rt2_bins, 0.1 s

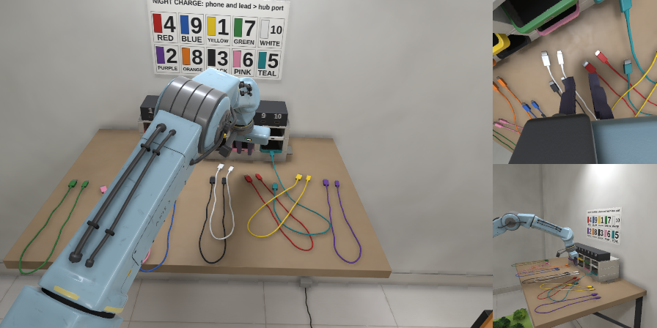R 790 41 98, 28 5 -96, 15 -99 0, 19. Camera 15 -242 609, 78 27 -56, 36 -93 5

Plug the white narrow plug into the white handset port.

0 122 133 129 127 136 124 186
